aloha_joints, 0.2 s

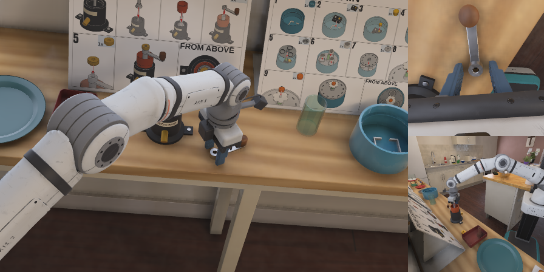R joints 61 63 54 0 63 20, 407 -632 16, 1 0 -100, -99 -16 0, 40. Torso joints 537. Camera -305 -253 1055, 57 -28 -78, -31 -94 11
[1.069, 1.103, 0.942, 0.004, 1.094, 0.341, 0.37, 0.537]

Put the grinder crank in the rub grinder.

[1.069, 1.103, 0.942, 0.004, 1.093, 0.341, 0.00, 0.537]
